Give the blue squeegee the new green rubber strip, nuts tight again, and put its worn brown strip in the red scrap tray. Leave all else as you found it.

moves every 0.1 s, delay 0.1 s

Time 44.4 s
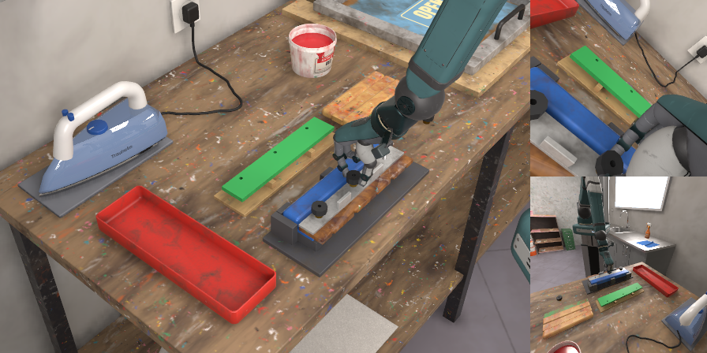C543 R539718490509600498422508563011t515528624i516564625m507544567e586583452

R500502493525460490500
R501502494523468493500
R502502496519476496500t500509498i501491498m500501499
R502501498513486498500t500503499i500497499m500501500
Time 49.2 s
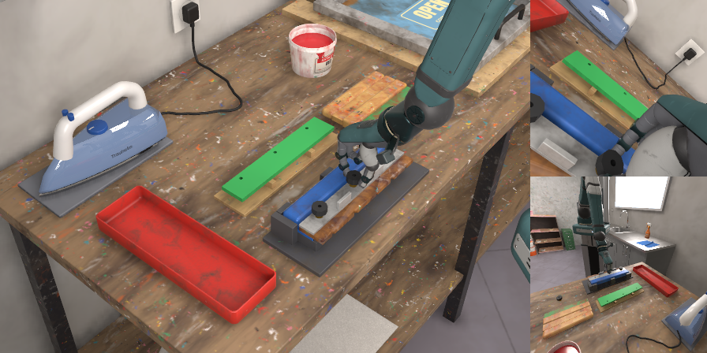C543 R540718490499600499428500569012t516528624i515565625m506544570e586583452

R500491499m500500497
R500492499
R500498500500500500500t500510498i502489498m500500497
Rm500500497
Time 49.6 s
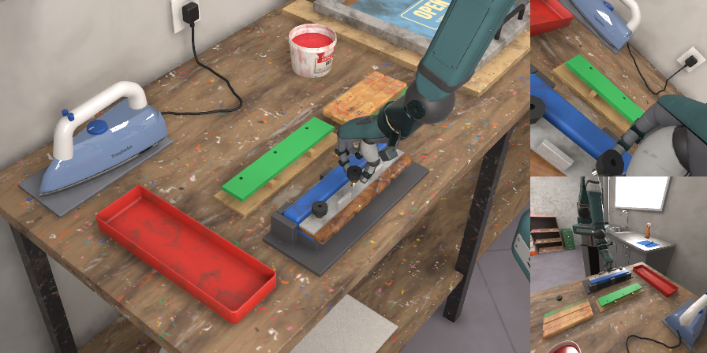C543 R540716490500600500427500568011t515528624i515565625m506544567e587581451

Rt501511497i502488497m500500497
R501498500t501512497m500501498
R504491502500501500500
R508484507500502500500m500501499
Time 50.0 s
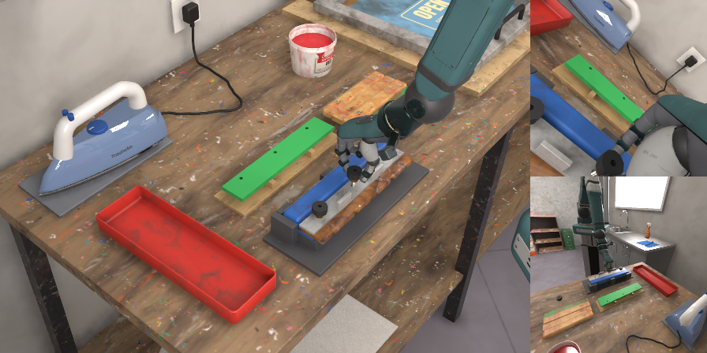C543 R540715490500600500427500568012t515528624i516564626m506544563e587581451

R518485517500506500500t502513497
R528492526500509500500i501488496
R536497534500511500500
R541499539500512500500
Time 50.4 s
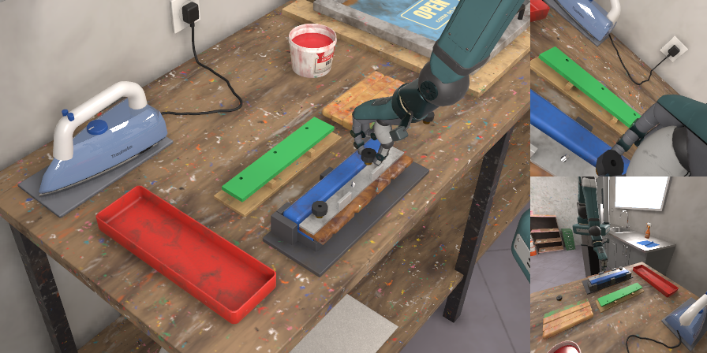C543 R548711498500600500433500575012t515528624i515564626m506545563e593577452

R545500542500513500500
R547500544500514500500
R547500545500514500500
R547501544500513499500
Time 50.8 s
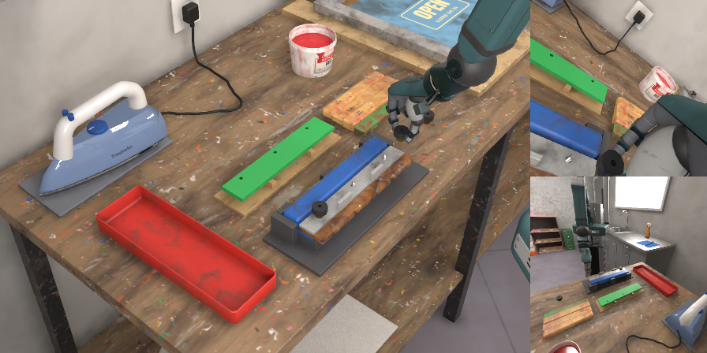C543 R565710515499600500449500586012t515528624i515564625m506545563e602578459

R546507542500512499500
R543516539501511500500
R532530528501508500500
R519540516
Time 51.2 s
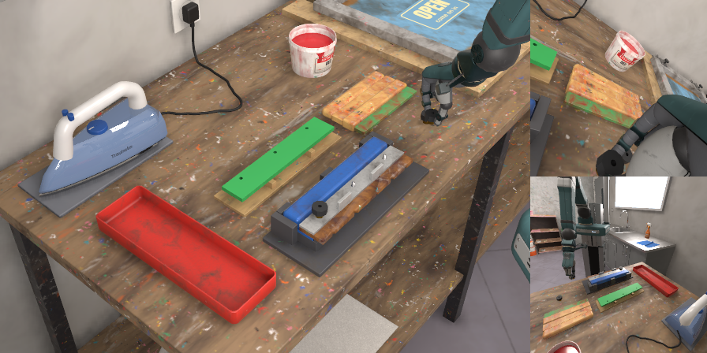C543 R582715531499600500464500593012t515528624i515564625m506545563e610582468

R508541506500502499500
R503534502
R502525501501500500500
R501518500t501510498i501491498
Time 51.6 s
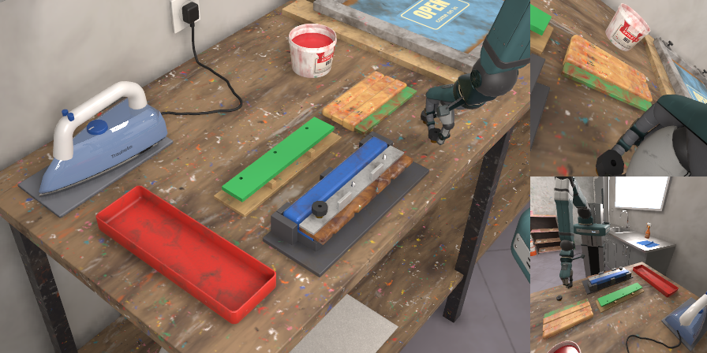C543 R585731534500600499466501594012t515528624i515564625m506545563e609596478

R500509500t500503499i500497499
Rt500499500i500501500
Rt500497500i500503500
Rt500495500i500505500
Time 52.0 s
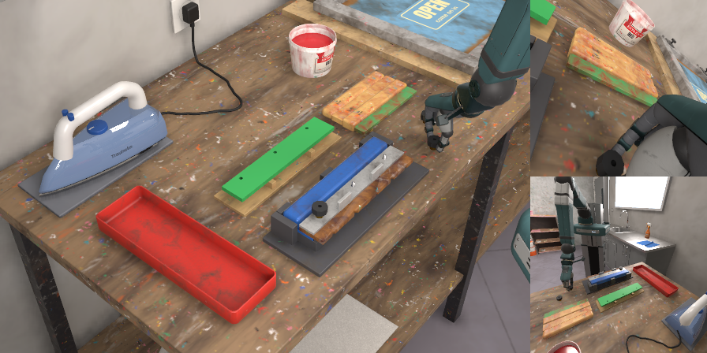C543 R585734534500600500466500594015t515526624i515566626m506545563e609598479

R500500500t500490500i500510500m500499505
Rt500494500i500508500m500499506
Ri500504500m500500506
Rm500500506
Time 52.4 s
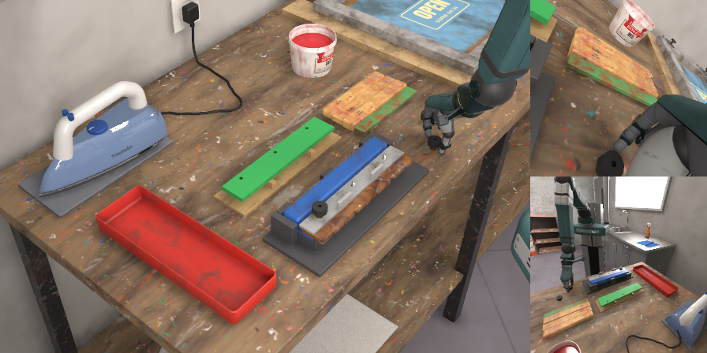C543 R585734534500600500466500594026t515518624i515575626m506544567e609598479

Rm500500505
Rm500499504
Rm500500502
hold
hold
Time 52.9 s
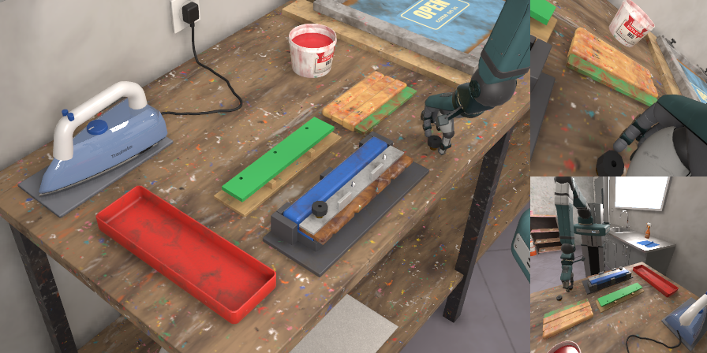C543 R585734534500600500466500594026t515518624i515575626m506543574e609598479

R500488500
R500475500
R500462499
R497455496500499500500t500501500i500498500
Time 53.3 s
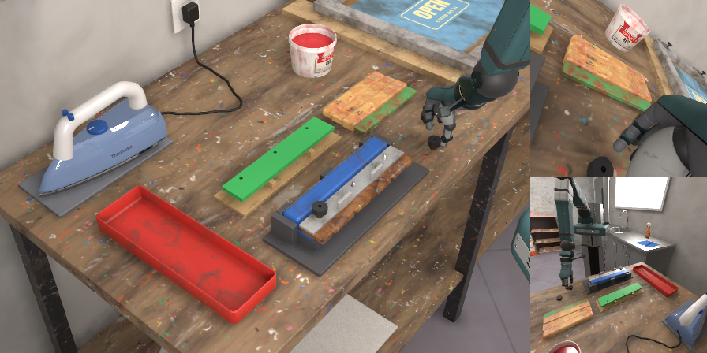C543 R585727534500600500466500594026t515518624i515575626m506544574e610594477

R485455485500496500500t501505499i501494499
R471462472499492500500t500501500i500498500
R460478462499489500500t500505499i500495499
R454492456499487500500t500499500i500501500
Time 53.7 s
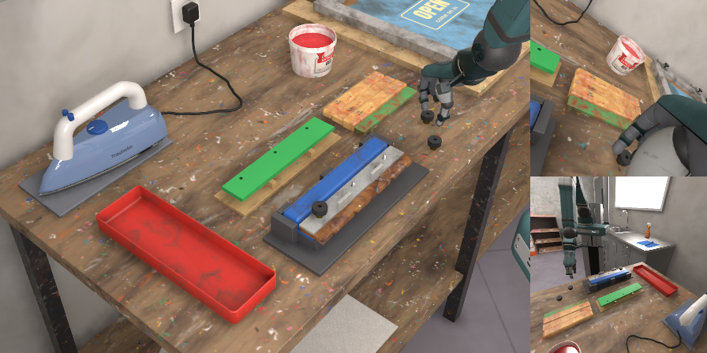C543 R577710526500600500459500591022t515521624i515572625m506544574e610580466

R451500453500486500500t500500501
R450501452500485500500t500499501
R449500452500485500500
R449500452499485500500
